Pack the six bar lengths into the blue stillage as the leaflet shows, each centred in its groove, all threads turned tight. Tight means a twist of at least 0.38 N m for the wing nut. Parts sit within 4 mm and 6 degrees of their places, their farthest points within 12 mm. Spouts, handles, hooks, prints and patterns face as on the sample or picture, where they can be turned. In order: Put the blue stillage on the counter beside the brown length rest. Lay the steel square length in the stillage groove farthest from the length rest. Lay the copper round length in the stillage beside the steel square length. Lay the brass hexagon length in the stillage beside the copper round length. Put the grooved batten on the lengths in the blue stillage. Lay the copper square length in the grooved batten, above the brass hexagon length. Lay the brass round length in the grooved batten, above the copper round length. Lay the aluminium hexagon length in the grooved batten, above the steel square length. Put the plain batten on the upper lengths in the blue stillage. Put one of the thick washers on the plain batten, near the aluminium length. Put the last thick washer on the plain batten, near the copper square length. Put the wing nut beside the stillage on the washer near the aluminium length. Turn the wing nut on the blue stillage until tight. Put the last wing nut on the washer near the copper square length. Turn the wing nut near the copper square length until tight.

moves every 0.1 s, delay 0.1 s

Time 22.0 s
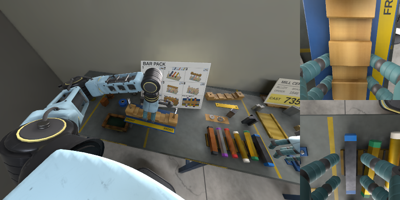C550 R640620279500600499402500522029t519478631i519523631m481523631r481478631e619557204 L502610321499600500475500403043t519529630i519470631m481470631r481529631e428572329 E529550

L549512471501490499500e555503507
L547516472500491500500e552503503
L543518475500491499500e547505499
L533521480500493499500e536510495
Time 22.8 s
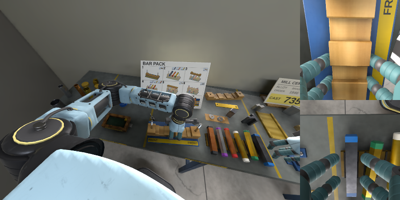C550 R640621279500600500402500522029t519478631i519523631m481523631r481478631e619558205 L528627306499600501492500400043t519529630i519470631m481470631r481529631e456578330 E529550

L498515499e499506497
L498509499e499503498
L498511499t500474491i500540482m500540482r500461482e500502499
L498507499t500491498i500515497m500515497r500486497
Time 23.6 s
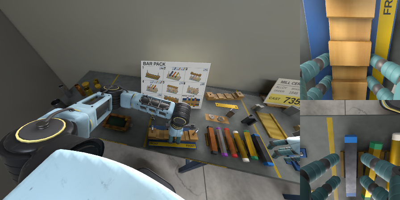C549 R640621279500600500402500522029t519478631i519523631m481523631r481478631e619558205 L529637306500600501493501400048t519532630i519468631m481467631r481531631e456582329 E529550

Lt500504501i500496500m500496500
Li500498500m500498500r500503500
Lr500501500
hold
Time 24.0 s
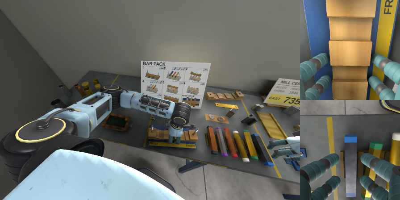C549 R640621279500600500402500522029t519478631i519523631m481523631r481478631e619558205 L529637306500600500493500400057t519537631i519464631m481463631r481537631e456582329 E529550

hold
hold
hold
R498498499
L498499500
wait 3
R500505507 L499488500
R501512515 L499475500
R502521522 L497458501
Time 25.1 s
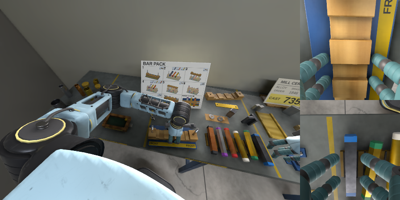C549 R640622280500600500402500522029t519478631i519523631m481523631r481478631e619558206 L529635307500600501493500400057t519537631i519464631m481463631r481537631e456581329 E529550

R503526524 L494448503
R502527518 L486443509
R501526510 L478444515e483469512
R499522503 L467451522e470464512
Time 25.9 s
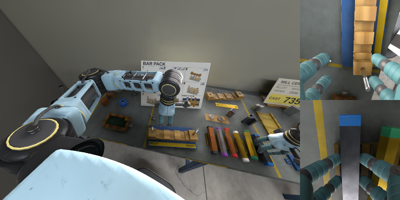C549 R642636288500600500402500522021t519482632i519519632m481519632r481482632e618564216 L514606318501600501493501400057t519537631i519464631m481463631r481537631e443566334 E529550

Rt500513495i500480492m500480492r500519492 L446490538
Rt500525487i500464480m500464480r500536479 L446492539
Rt500532481i500456469m500456469r500544468 L446492538
Rt500532481i500456468m500456468r500544467 L446493538
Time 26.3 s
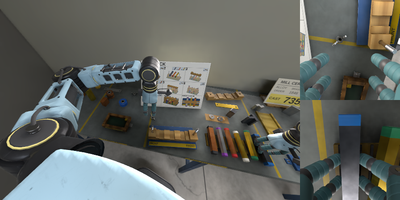C549 R642636288500600500402500522017t519484631i519517631m481517631r481483631e618564216 L497602331501600500493500400057t519537631i519464631m481463631r481537631e424562331 E529550

Ri500456467m500456467r500544466 L446493538
Rt500531481 L447493537
L449493535
L457494529
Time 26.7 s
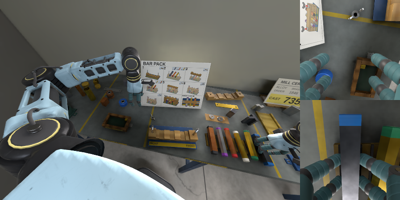C549 R642636288500600500402500522017t519484630i519517631m481517631r481484631e618564216 L480600343500600500493500400057t519537631i519464631m481463631r481537631e408558323 E529550

L466495523
L479497514
hold
hold
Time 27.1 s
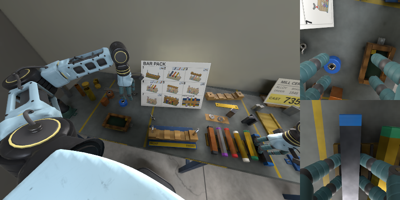C549 R642636288500600500402500522017t519484630i519517631m481517631r481484631e619564216 L470599351500600500493500400057t519537631i519464631m481463631r481537631e402555317 E529550

hold
R499499499 L499500499500500500500
hold
R499492499
R499479499
R498461500
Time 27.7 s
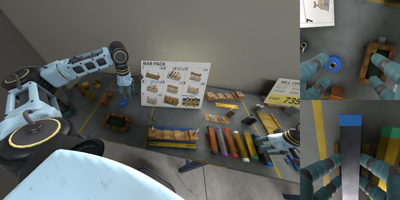C549 R642636288500600500402500522017t519484630i519517631m481517631r481484631e618564216 L469599351500600500493500400057t519537631i519464631m481463631r481537631e401555317 E529550

R495444500e503480494
R487435500500499500500
R475434502
R460444504
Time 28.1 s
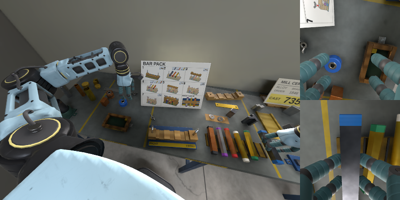C549 R640622288500600500402500521017t519484630i519517631m481517631r481484631e619559214 L469599351500600500493500400057t519537631i519464631m481463631r481537631e401555317 E529550

R447457507500498500500
R438471508
R432482509500498500500 L499499499
R429490509500498501500e499498515
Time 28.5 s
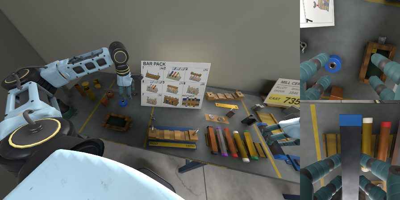C549 R626607290501600500402500520017t519484630i519517631m481517631r481484631e620555213 L469599351500600500493500400057t519537631i519464631m481463631r481537631e401555317 E529550

R428495509500498501500e498499521 Le500499500
R428497509500497501500e496500526
R428498509e494501531
R428498509500497501500e492502535
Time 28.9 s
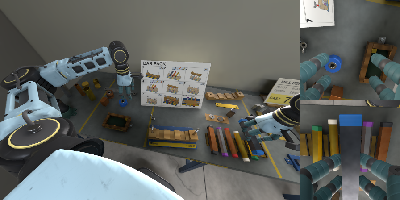C549 R603604294501600500402501517017t519484630i519517631m481517631r481484631e619555219 L469599351500600500493500400057t519537631i519464631m481463631r481537631e401555317 E529550

R428499509e489504539
R428498509500498501500e487503541
R428498509500498500500e483501545
R428498509500498500500
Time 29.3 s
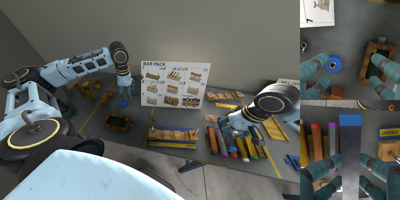C549 R579605297500600500401500515017t519484630i519517631m481517631r481484631e616556230 L469599351500600500493500400057t519537631i519464631m481463631r481537631e401555317 E529550

R428498509500497500500
R428498509
R429498508500497501500
R429499508
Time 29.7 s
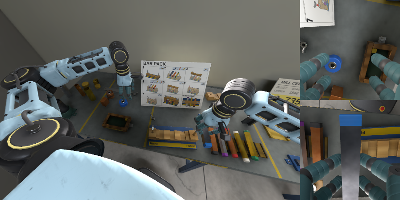C550 R556604301501600500401501512017t519484630i519517631m481517631r481484631e609556246 L469599351500600500493500400057t519537631i519464631m481463631r481537631e401555317 E529550

R429500508500498501500
R430503508501498501500e453500541
R431507508501498501500e452501536
R441512507501498501500
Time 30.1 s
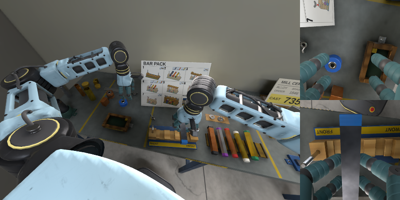C550 R533605304501600499400501510017t519484630i519517631m481517631r481484631e595557262 L469599351500600500493500400057t519537631i519464631m481463631r481537631e402554317 E529550

R455517504
R473516502
R488511500
hold
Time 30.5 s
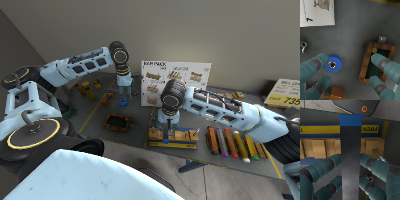C550 R516610307501600500400501508017t519484630i519517631m481517631r481484631e583559269 L470599351500600500493500400057t519537631i519464631m481463631r481537631e402555317 E529550

R500500499
hold
R500498498500499500500
Rt500530482i500455466r500544465
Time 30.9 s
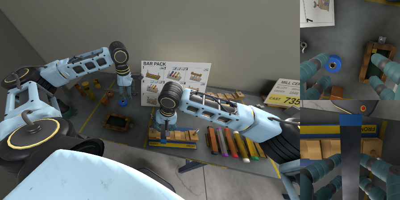C550 R515612307500600500400500508017t519484630i519517631m481517631r481484631e582560270 L470599351500600500493500400057t519537631i519464631m481463631r481537631e402555317 E529550

hold
R501499499
R501509499
R502521499
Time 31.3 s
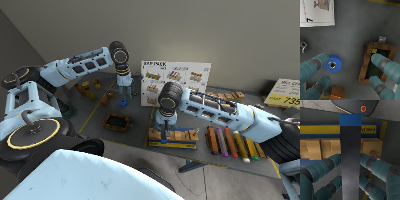C550 R515612307500600500400500507017t519484630i519517631m481517631r481484631e582560270 L470599351500600500493500400057t519537631i519464631m481463631r481537631e402555317 E529550

R502533498500499501500
R502538498
R502535498
R501529498
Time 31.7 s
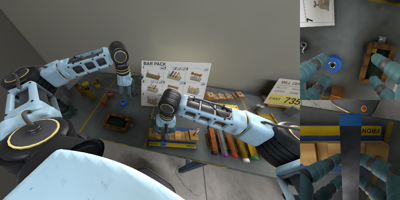C550 R516622307500600500400500507017t519484630i519517631m481517631r481484631e582564269 L470599351500600500493500400057t519537631i519464631m481463631r481537631e402555317 E529550

R500521498
R500516498
R500509498
R501505498t500524488i500463477m500463477r500536476
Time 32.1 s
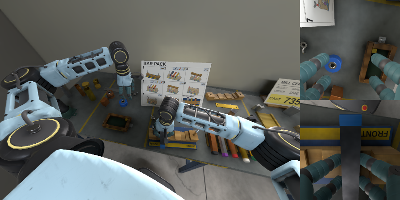C550 R516631307500600500400500506017t519484630i519517631m481517631r481484631e582568268 L470599351500600500493500400057t519537631i519464631m481463631r481537631e402555317 E529550

Rt500508497i500486495m500486495r500514495
R501500499t500499500i500501500m500501500r500499500
Rt500497500i500503500m500503500r500497500
R501500499
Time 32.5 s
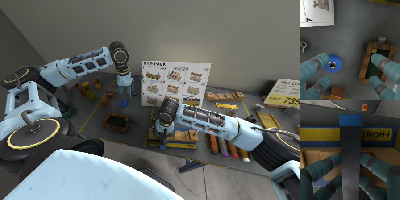C549 R516632307499600500400499506019t519483630i519518631m481518631r481483631e582569268 L470599351500600500493500400057t519537631i519464631m481463631r481537631e402555317 E529550

hold
hold
R501499498r500499500
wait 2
R501499499
hold
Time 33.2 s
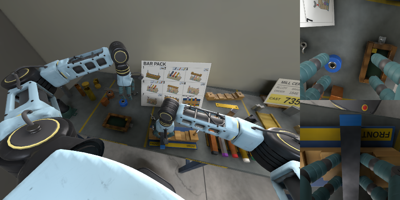C550 R516632307499600500400499506024t519481630i519521631m481520631r481481631e582569268 L470599351500600500493500400057t519537631i519464631m481463631r481537631e402555317 E529550

hold
hold
hold
R502500498
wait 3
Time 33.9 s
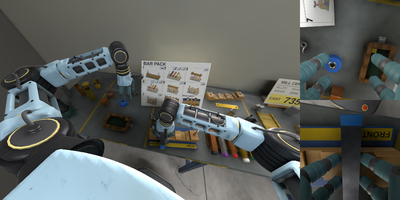C550 R516632307499600500400499506024t519481630i519521631m481521631r481481631e582569268 L470599351500600500493500400057t519537631i519464631m481463631r481537631e402555317 E529550

R501487498
R502472498i500499500e502485503
R506455497
R514446496t500499500i500501500m500501500r500498500
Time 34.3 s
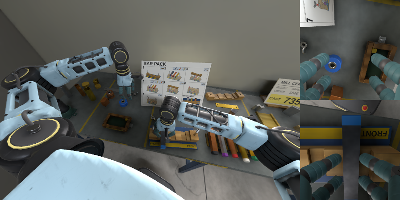C550 R517627307499600500400499506024t519481630i519521631m481521631r481481631e583568268 L470599351500600500493500400057t519537631i519464631m481463631r481537631e402555317 E529550

R529448493500501500500t500498500
R543456490500502499500t500497500r500498500
R556469487500503499500m500501500
R563480486500503499500r500499500
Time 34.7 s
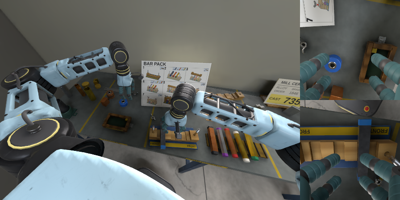C550 R526611305500600501400499508027t519479630i519522631m481522631r481479631e590560265 L470599351500600500493500400057t519537631i519464631m481463631r481537631e402555317 E529550

R567489485499503500500t500499501
R568495485499503500500e542494455
R569498485499503500500
R569499485500503499500
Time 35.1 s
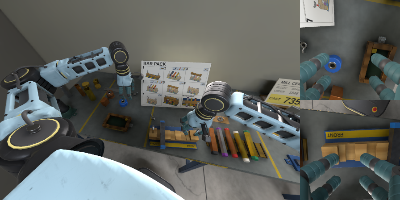C549 R548607300499600500401499511028t519477631i519522631m481522631r481478631e605557252 L469599351500600500493500400057t519537631i519464631m481463631r481537631e402554317 E529550

R569500485500503499500
R569500484500503499500
R569501484499503499500
R569501484499503499500
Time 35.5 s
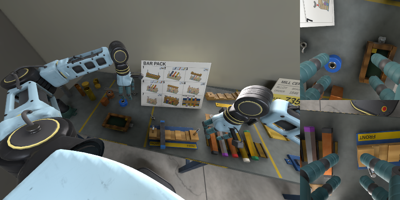C549 R570606296499600501401499514028t519477631i519522631m481522631r481478631e615556236 L469598351500600500493500400057t519537631i519464631m481463631r481537631e402554317 E529550

R568505485499503499500
R567509485500504499500e509496459
R562519486
R555528488500503499500
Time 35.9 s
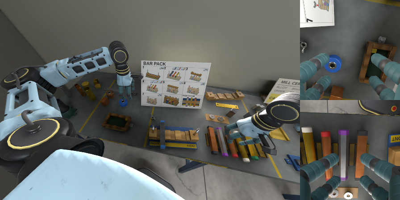C549 R592609291499600500402499518028t519477631i519522631m481522631r481478631e619556220 L469599351500600500493500400057t519537631i519464631m481463631r481537631e401555317 E529550

R539534491
R523532494
R510523496
hold
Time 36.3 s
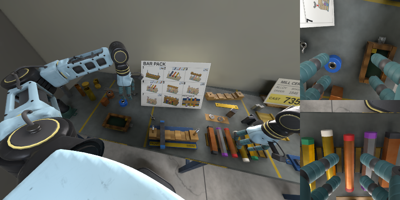C549 R605619288500600500402500520028t519477631i519522631m481522631r481478631e620558213 L469599351500600500493500400057t519537631i519464631m481463631r481537631e401555317 E529550

R500503499
hold
hold
hold
hold
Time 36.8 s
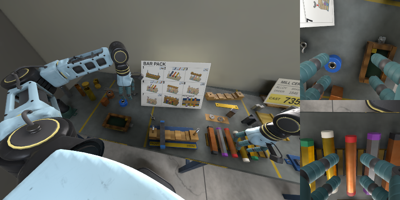C549 R605621288500600500402500520028t519477631i519522631m481522631r481478631e620559213 L469599351500600500493500400057t519537631i519464631m481463631r481537631e401555317 E529550

R499500500
hold
hold
R499499499
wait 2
R501506506
R502514513
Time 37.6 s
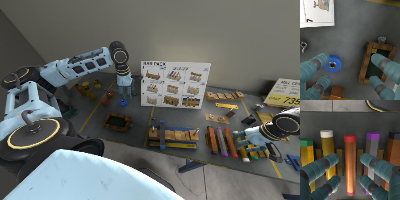C549 R605621288500600500402500520028t519477631i519522631m481522631r481478631e620559213 L469599351500600500493500400057t519537631i519464631m481463631r481537631e401555317 E529550

R503524520
R504529522
R503530517
R502528509
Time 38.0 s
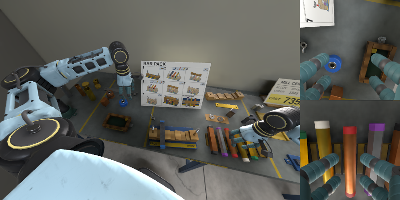C549 R606627294500600499402500520028t519477631i519522631m481522631r481478631e619561219 L469599351500600500493500400057t519537631i519464631m481463631r481537631e401555317 E529550

R500523503
R500518500501500500500
R500511499
R500506499
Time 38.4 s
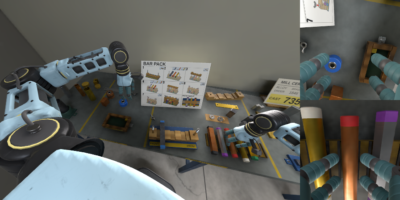C549 R607636296500600500402500520028t519477631i519522631m481522631r481478631e618565222 L469599351500600500493500400057t519537631i519464631m481463631r481537631e401555317 E529550

hold
hold
hold
Rt500506500i500495500m500495500r500504500
hold
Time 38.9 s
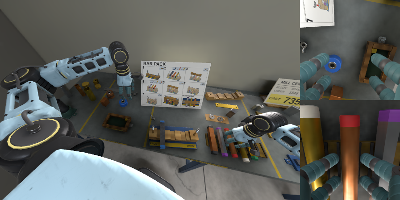C549 R607637297500600500402500520028t519477631i519522631m481522631r481478631e617565222 L469599351500600500493500400057t519537631i519464631m481463631r481537631e401555317 E529550

Rt500506500i500495500r500504500
Ri500501500m500501500r500504500
Rt500502499i500499499m500499499r500500501
Rt500514495i500479492m500480492r500518493
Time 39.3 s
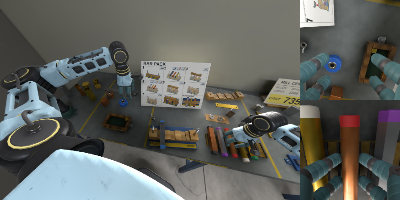C549 R607637297500600500402500520021t519482632i519519631m481519631r481481631e618565222 L469599351500600500493500400057t519537631i519464631m481463631r481537631e401555317 E529550

Rt500525487i500462478m500462479r500534480
Rt500533480i500454466m500454467r500545466
Ri500456467m500457468
Rr500544467
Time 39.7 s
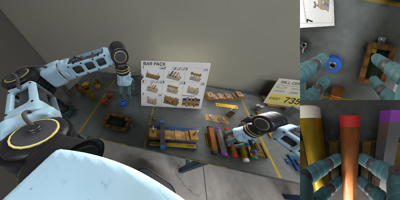C549 R607637296500600500402500520017t519484631i519517631m481516630r481483631e617565222 L469599351500600500493500400057t519537631i519464631m481463631r481537631e401555317 E529550

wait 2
R498487499
R498472500
R496452500
R493440500e504478498
R483436500500499500500
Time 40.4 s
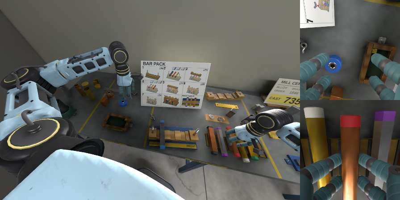C550 R606631296500600500402500520016t519484630i519517631m481516630r481483631e618563221 L469599351500600500493500400057t519537631i519464631m481463631r481537631e401554317 E529550

R472439503
R457450505500498500500
R445462506500497500500
R437475506500497500500
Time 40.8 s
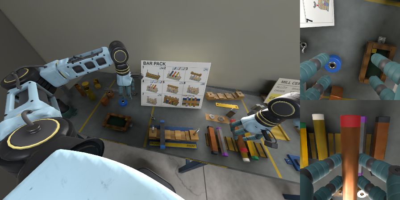C549 R599611297500600500402500519016t519484630i519517631m481516630r481483631e618556223 L469598351500600500493500400057t519537631i519464631m481463631r481537631e401554317 E529550

R433485506500497500500
R431492506500497500500e486499538
R431496507500496501500e483499540
R431498506500496501500e479500542
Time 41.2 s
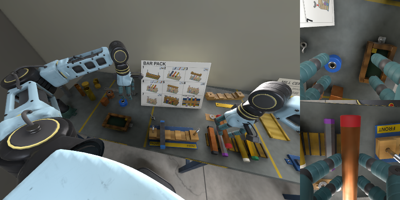C549 R578605300501600500401501516016t519484630i519517631m481516630r481483631e616556233 L469598351500600500493500400057t519537631i519464631m481463631r481537631e401554317 E529550

R431499506500496501500e475502543
R431499506e471501544
R431501506500497500500
R433505506500497500500
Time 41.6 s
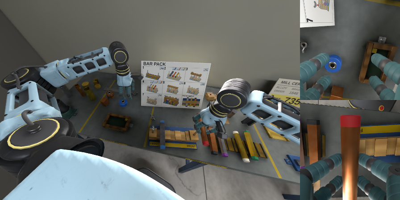C550 R555606303500600500401501511016t519484630i519517631m481516630r481483631e608556248 L469599351500600500493500400057t519537631i519464631m481463631r481537631e401555317 E529550

R437510505501497501500
R451515504501497501500
R466518502
R483514500
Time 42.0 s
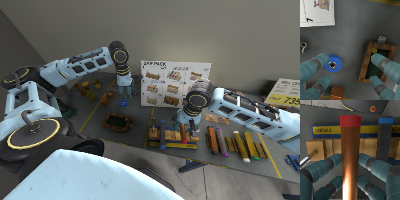C550 R535609305501600500400501508016t519484630i519517631m481516630r481483631e597558260 L469599351500600500493500400057t519537631i519464631m481463631r481537631e402554317 E529550

R493507499
hold
hold
hold
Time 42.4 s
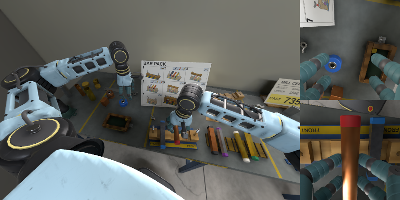C550 R530613306500600500400500507016t519484630i519517631m481516630r481483631e593560263 L470599351500600500493500400057t519537631i519464631m481463631r481537631e402555317 E529550

hold
Rt500531482r500544466
R501498498
hold
R501498498
R501498498
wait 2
R501510498
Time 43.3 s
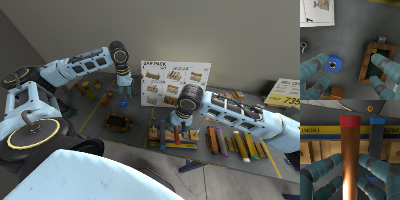C550 R530613306500600500400500507016t519484630i519517631m481516630r481483630e594560263 L469599351500600500493500400057t519537631i519464631m481463631r481537631e402555317 E529550

R501522498500499500500
R501533498
R501536499
R501533499500499501500
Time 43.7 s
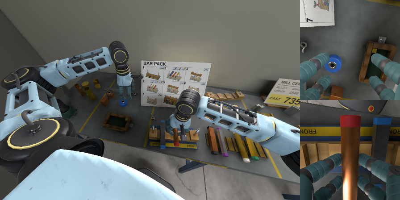C550 R530620306500600500400500506016t519484630i519517631m481516630r481483630e594563262 L469599351500600500493500400057t519537631i519464631m481463631r481537631e402555317 E529550

R501528498
R501521498
R500517498t500524488i500464478m500465479r500536477
R500510498t500509497i500486495m500487495r500514495
